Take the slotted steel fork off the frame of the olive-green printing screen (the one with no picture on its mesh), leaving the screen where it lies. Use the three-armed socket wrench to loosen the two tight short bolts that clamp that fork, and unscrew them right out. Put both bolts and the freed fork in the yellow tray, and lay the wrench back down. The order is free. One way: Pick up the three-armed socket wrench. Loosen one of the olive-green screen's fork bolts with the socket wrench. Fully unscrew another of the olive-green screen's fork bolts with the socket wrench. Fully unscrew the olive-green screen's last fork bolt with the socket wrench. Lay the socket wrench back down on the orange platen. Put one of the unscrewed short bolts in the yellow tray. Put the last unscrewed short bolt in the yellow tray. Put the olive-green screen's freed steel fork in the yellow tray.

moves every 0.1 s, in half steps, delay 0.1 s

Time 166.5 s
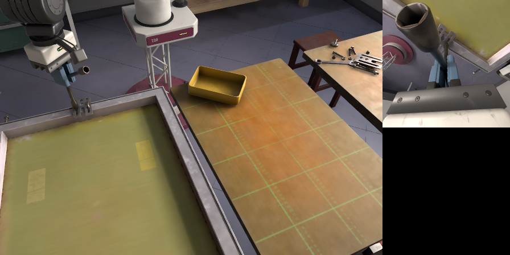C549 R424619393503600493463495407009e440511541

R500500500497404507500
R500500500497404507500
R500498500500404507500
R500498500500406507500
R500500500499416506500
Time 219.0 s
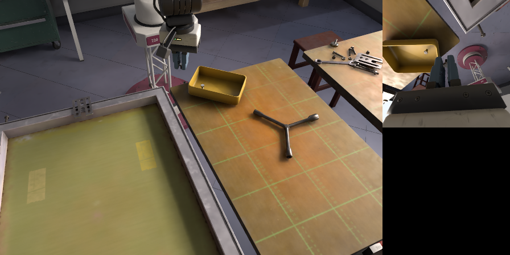C549 R493627420500600499402501520009e467503556

R557502524500514500500
R544500518502510499500
R533502512502508499500
R518500506
hold
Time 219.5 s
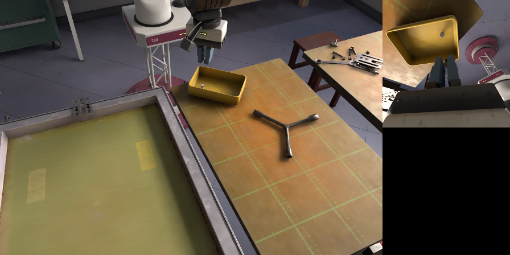C549 R510628427500600500406500534009e472503559

hold
hold
R500530500
R498558501
R498564501
R500546500
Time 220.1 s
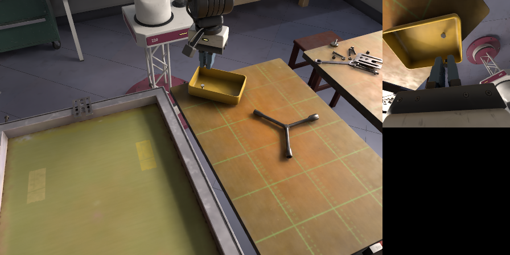C549 R511634427500600500406500534009e473504556

R500538500
R500530500
R500522500
R500516500
R500510500
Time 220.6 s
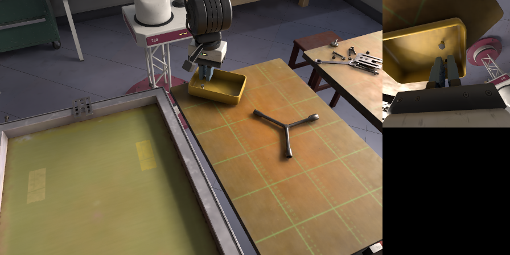C549 R511644427500600500406500534009e474507552

R500506500500500500508
R500504500
hold
hold
hold
